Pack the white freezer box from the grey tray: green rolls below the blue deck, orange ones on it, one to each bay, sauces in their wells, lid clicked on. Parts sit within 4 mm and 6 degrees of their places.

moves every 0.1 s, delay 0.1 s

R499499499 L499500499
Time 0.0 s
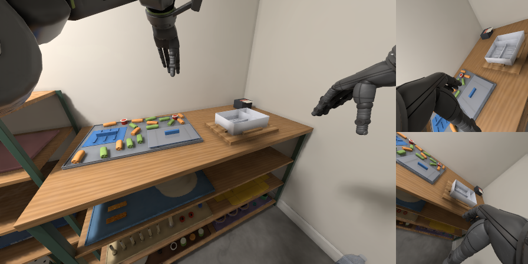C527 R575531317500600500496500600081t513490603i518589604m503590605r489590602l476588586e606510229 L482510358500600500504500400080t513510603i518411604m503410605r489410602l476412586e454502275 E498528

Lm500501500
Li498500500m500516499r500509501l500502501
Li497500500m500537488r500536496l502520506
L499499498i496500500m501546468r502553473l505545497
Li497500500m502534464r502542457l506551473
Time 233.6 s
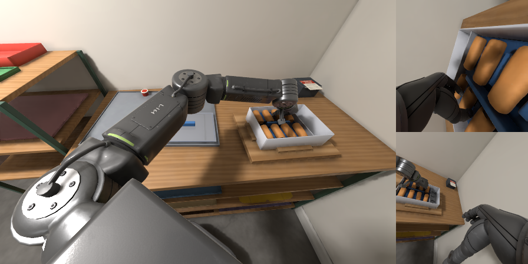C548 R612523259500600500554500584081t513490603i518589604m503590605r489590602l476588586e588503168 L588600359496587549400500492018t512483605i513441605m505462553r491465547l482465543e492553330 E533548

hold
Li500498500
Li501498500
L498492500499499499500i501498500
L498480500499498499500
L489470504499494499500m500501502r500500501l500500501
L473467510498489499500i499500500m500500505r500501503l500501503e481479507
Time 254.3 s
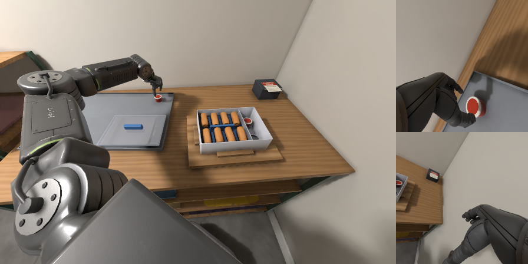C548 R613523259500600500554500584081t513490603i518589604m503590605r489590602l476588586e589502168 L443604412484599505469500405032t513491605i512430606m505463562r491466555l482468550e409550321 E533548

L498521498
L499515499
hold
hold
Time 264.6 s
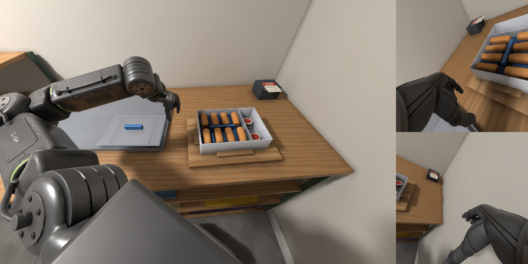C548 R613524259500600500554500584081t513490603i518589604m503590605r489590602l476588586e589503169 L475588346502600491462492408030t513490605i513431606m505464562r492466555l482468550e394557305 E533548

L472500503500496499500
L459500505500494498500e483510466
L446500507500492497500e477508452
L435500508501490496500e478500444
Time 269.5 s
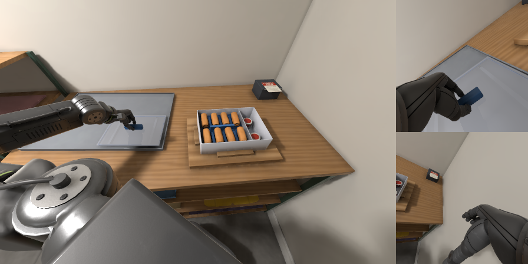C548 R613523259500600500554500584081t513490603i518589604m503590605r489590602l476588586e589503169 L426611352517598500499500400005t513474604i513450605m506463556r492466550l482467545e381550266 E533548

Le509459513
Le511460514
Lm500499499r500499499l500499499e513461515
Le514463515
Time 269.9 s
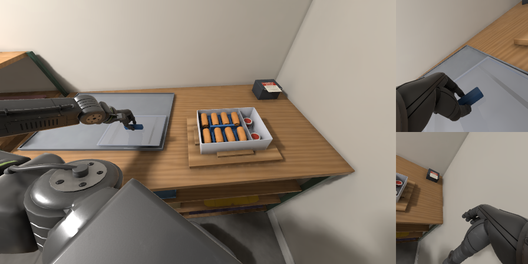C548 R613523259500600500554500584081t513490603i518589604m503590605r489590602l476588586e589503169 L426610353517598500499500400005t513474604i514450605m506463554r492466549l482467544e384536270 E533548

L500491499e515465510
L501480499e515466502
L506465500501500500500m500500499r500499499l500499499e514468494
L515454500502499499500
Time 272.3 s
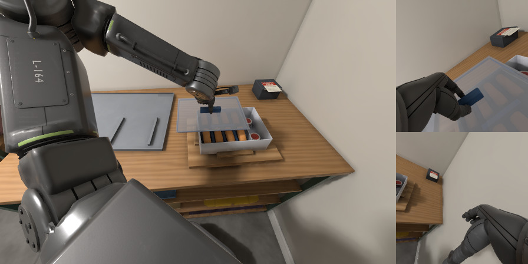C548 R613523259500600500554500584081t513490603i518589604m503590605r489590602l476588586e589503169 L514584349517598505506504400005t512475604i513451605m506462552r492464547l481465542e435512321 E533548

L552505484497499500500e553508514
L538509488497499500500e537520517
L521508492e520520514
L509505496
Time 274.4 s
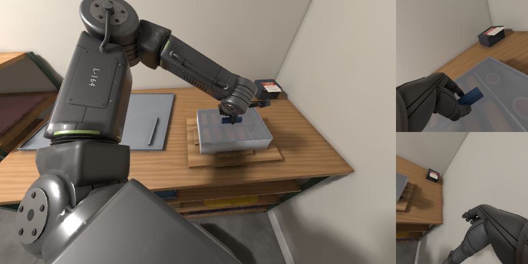C548 R613523259500600500554500584081t513490603i518589604m503590605r489590602l476588586e589503169 L532592344517599502509500400005t513474604i514450605m506462552r492464547l481465542e457521330 E533548

L499509500
L499509500
L499510500
hold
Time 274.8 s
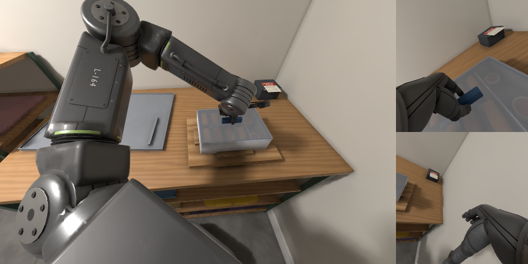C548 R613523259500600500554500584081t513490603i518589604m503590605r489590602l476588586e589503169 L532593344517598502509500400004t513473603i514450605m506462552r492464547l481465542e457521331 E533548

hold
L499507500t500493498i501509497
L499504500t500498499i500503499
L499501500t500501500i500499500
L499496500t500501500
L499487500t500502500i500498500
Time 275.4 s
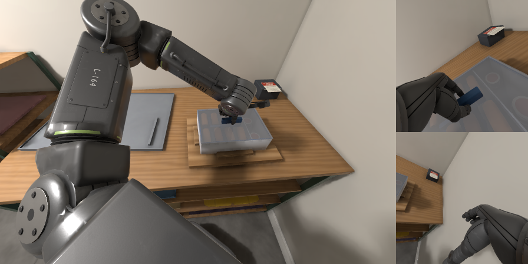C548 R613523259500600500554500584081t513490603i518589604m503590605r489590602l476588586e589503169 L532593344517599502509500400006t513475603i514450604m506462552r492464547l481465542e457521331 E533548

L498477498499500499500t500502500i500497500
L492468492496500496500t501505500i500492500m500500502r500500501l500501501e481480488
L483466484493500492500t500510501i499488501m500501505r500502503l501502502e467480486
L472472473493500492500t500508501i499490501m500502506r500501505l500501503e459482484
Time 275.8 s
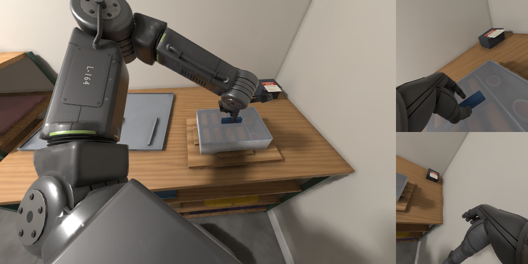C548 R613523259500600500554500584081t513490603i518589604m503590605r489590602l476588586e588503168 L531587343518598500509498400011t513478603i514445605m506462553r492464547l481465543e454518328 E533548

L465480463494500494500m500501506r500501503l501502504e459482481
L461483457497500498500t500502500i500497500m500500505r500500502l500501504e463480477
L461481456500500501500r500500502e469473471
L467472462503500505500l500500502e477468465
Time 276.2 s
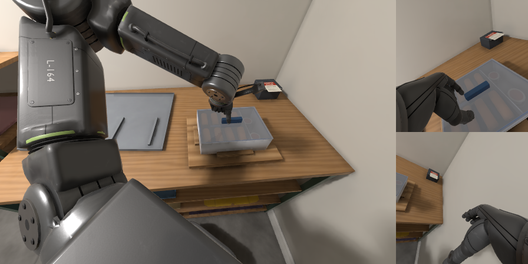C548 R613523259500600500554500584081t513490603i518589604m503590605r489590602l476588586e589503168 L522579333526596494509492401023t513486604i513435606m506464560r492466552l482467547e441511322 E533548

L474464470505500507500r500500502e485463460
L484462481505500508500l501500501e493469464
L492466490505500507500r500500502
L497478496l500500501
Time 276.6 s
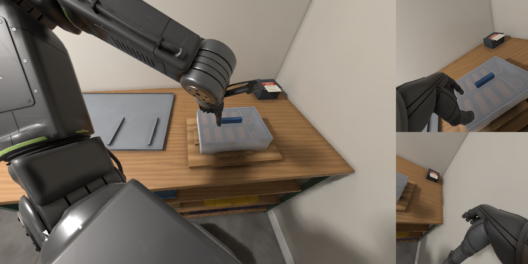C548 R613523259500600500554500584081t513490603i518589604m503590605r489590602l476588586e589503169 L513569322521598499509497400025t513486604i513434605m506464562r492466554l482468549e435501311 E533548

hold
hold
hold
hold
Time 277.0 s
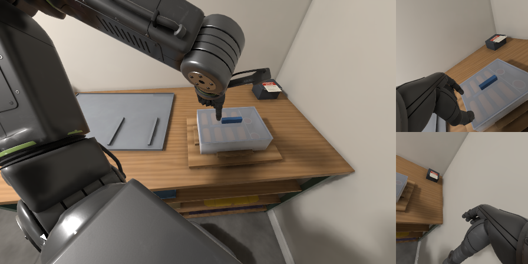C548 R613523259500600500554500584081t513490603i518589604m503590605r489590602l476588586e589503169 L512563322517599501509500400025t513486604i513434605m506464562r492466555l482468550e435497307 E533548

hold
hold
hold
L498500500
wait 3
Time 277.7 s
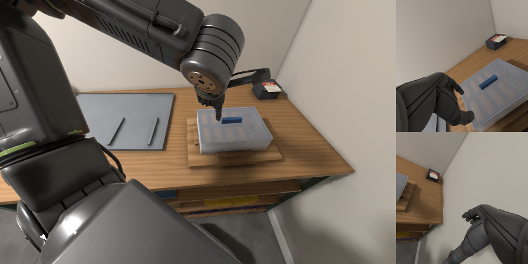C548 R613523259500600500554500584081t513490603i518589604m503590605r489590602l476588586e589503169 L512563322517599501509500400025t513486604i513434605m506464562r492466555l482468550e434498307 E533548

hold
hold
hold
hold
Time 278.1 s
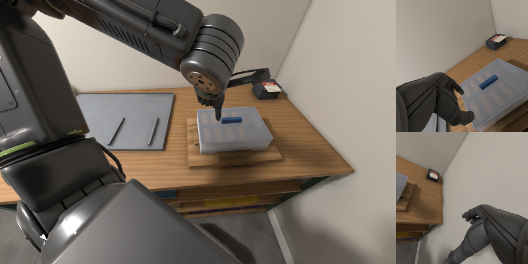C548 R613523259500600500554500584081t513490603i518589604m503590605r489590602l476588586e589503169 L512563322517599501509500400025t513486604i513434605m506464562r492466555l482468550e434498307 E533548

hold
hold
hold
hold
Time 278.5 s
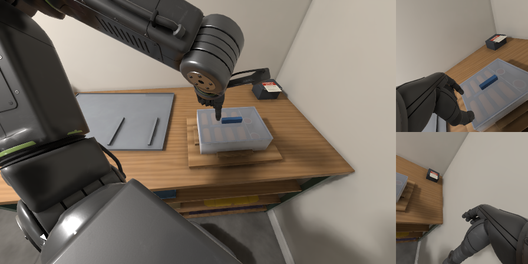C548 R613523259500600500554500584081t513490603i518589604m503590605r489590602l476588586e589503169 L512563322517599501509500400025t513486604i513434605m506464562r492466555l482468550e434498307 E533548

done
